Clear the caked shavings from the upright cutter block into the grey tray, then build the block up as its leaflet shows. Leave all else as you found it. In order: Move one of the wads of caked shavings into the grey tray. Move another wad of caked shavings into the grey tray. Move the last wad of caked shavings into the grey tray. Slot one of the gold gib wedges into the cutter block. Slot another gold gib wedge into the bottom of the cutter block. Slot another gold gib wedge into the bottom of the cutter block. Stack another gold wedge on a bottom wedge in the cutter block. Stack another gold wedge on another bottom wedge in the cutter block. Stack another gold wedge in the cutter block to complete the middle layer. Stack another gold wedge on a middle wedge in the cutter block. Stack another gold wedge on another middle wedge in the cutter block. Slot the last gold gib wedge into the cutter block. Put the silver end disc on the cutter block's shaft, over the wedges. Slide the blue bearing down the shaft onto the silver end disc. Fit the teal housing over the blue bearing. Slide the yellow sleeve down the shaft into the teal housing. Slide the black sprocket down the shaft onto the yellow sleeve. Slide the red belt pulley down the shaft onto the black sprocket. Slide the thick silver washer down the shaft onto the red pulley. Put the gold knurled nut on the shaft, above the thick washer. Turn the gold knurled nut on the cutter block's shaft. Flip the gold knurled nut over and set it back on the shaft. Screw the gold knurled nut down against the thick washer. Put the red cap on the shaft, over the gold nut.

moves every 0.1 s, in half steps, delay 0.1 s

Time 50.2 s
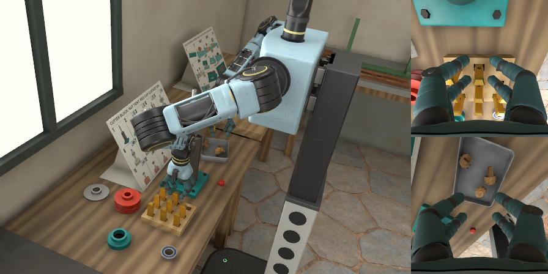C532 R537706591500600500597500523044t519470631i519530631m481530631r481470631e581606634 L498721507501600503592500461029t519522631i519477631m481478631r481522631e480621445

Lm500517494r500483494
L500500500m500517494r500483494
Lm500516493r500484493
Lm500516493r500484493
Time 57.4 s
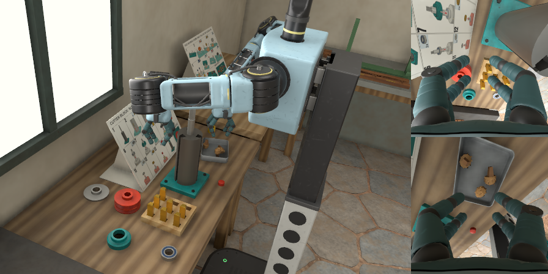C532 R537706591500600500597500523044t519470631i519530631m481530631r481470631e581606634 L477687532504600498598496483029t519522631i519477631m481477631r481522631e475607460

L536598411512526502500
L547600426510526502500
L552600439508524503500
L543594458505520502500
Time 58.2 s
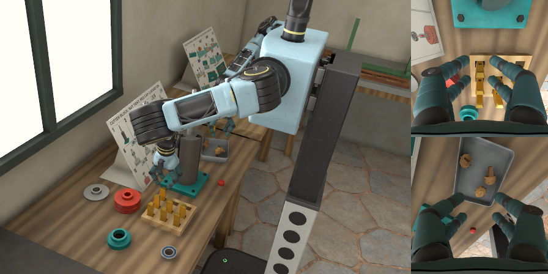C532 R537706591500600500597500523044t519470631i519530631m481530631r481470631e581606634 L487717512503600506592499461029t519522631i519477631m481477631r481522631e479618446

hold
hold
hold
hold
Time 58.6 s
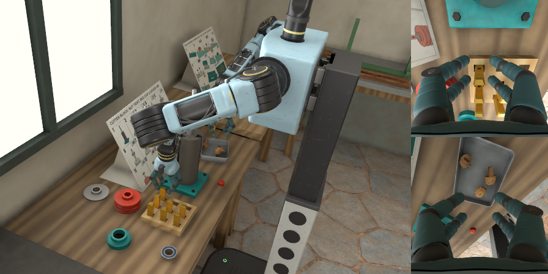C532 R537706591500600500597500523044t519470631i519530631m481530631r481470631e581606634 L487721512503600506592500460029t519522631i519477631m481477631r481522631e479620447

Lt500497500i500503500m500507500r500492500
Lm500517494r500483494
Lm500517494r500483494
Lm500517493r500484493
Lm500516493r500484493
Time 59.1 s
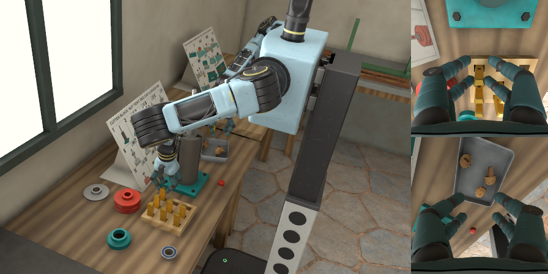C532 R537706591500600500597500523044t519470631i519530631m481530631r481470631e581606634 L487721512503600506592500460024t519520631i519480631m481484630r481515629e479621447

hold
hold
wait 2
L501474497
L501450497
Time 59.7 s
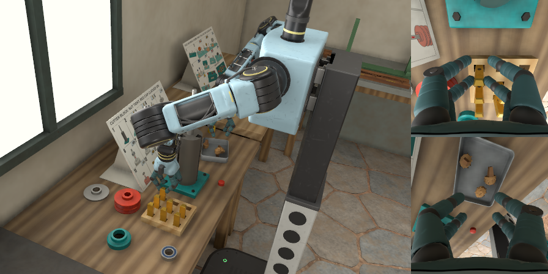C532 R537706591500600500597500523044t519470631i519530631m481530631r481470631e581606634 L487721512503600506592500460023t519520631i519480631m481485630r481514629e479621447

L502420499500498500500
L503402501500490500500
L502400504500468500500
L503408507497442499500
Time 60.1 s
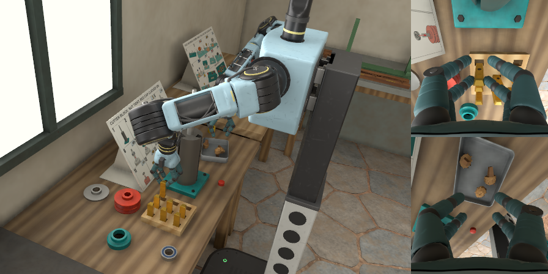C532 R537706591500600500597500523044t519470631i519530631m481530631r481470631e581606634 L487711512502600507592500462023t519520631i519480631m481485630r481514629e478616444

L505412511496416500500
L506412515496398500500e494478502
L508412518496388500500
L508412523496382500500
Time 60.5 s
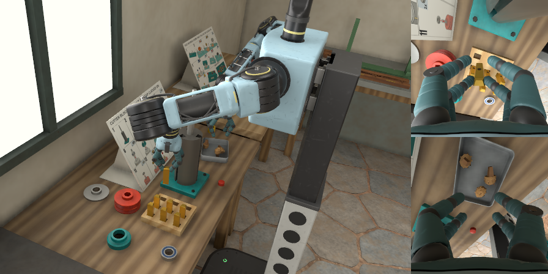C532 R537706591500600500597500523044t519470631i519530631m481530631r481470631e581606634 L487696514500600506600500499023t519520631i519480631m481485630r481514629e477611441

L508414525495380498500
L509414527495380498500
L510416528495380498500
L511420530496380495500
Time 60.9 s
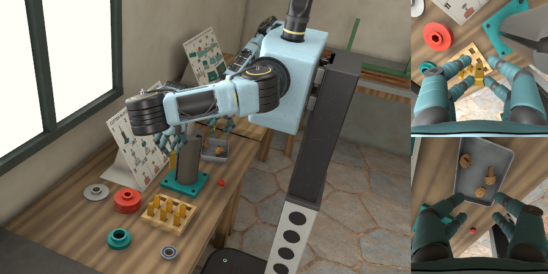C532 R537706591500600500597500523044t519470631i519530631m481530631r481470631e581606634 L488683517498600503580500560023t519520631i519480631m481485630r481514629e476609443

L509422531496380495500e491484534
L506426530498380494500e492482532
L504428531498382494500
L502434532500382494500
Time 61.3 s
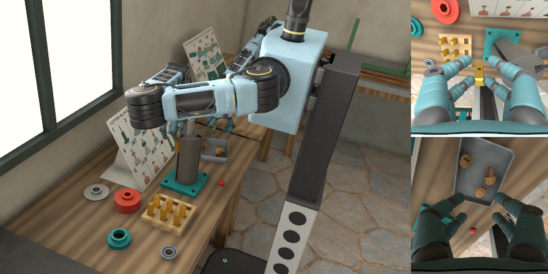C532 R537706591500600500597500523044t519470631i519530631m481530631r481470631e581606634 L489670522500600500527500596023t519520631i519480631m481485630r481514629e475607448

L503442533501388493500
L505454533504396494500
L511474530503416497500
L514496527503436497500
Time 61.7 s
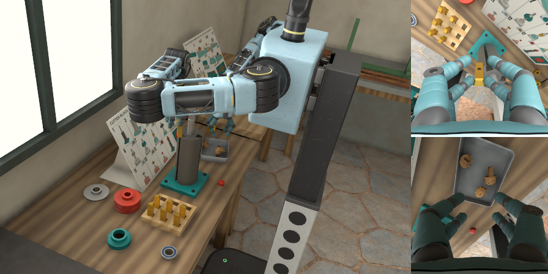C532 R537706591500600500597500523044t519470631i519530631m481530631r481470631e581606634 L490661528503600501466500594023t519520631i519480631m481485630r481514629e474605452

L517516521501462497500
L518528516
L515524509
L508514503
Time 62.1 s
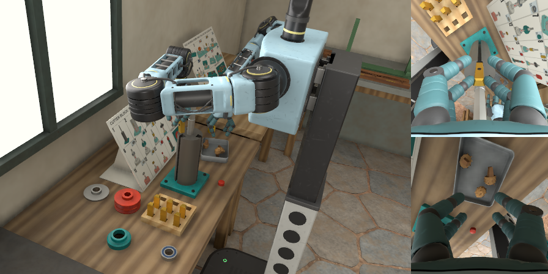C532 R537706591500600500597500523044t519470631i519530631m481530631r481470631e581606634 L492662532504600503441500581023t519520631i519480631m481485630r481514629e474606456

L504506498
hold
hold
hold
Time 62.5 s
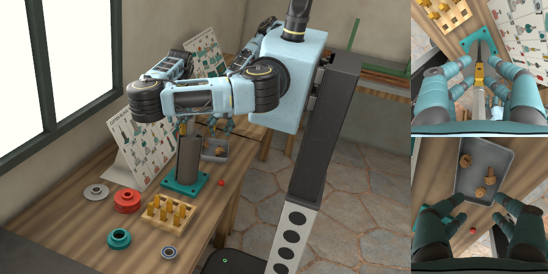C532 R537706591500600500597500523044t519470631i519530631m481530631r481470631e581606634 L493664533504600503440500580023t519520631i519480631m481485630r481514629e475607456

L504504498
L504510498502498499500
L504516500
L504518498
L504522500504500494500
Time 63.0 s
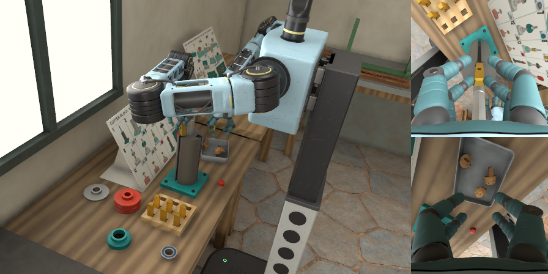C532 R537706591500600500597500523044t519470631i519530631m481530631r481470631e581606634 L493665533504600503440500580023t519520631i519480631m481485630r481514629e475608456

L507526501509500490500
L507534501511500489500
L505542502509500490500
L504546498508500492500
